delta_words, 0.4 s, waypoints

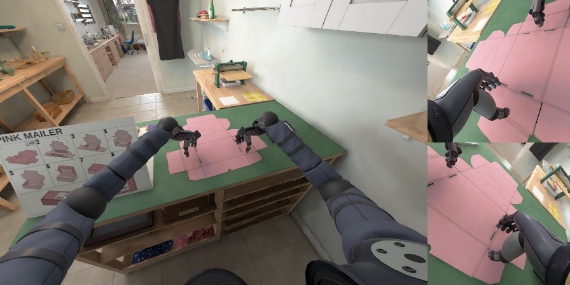R 148 498 527, 2 100 -6, -43 6 90, 59, tips 15 10 124, 21 84 125, 4 84 125, -12 85 122, -27 87 109. L -114 498 500, 1 100 -5, -31 -5 -95, 59, tips 15 -10 124, 21 -84 126, 4 -84 125, -13 -85 122, -27 -86 109. Base. Head -14 42. Camera 547, 0 67 74, 100 0 0

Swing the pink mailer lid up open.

R right 20 away 60 tipnear 2 cw 2 tipright 1 close 2t500501500i500499500m500499500r500499500l500499500 L left 35 away 10 tipnear 3 ccw 16 close 3t500498500i500500500m500501500r500500500 B500500499 E495497
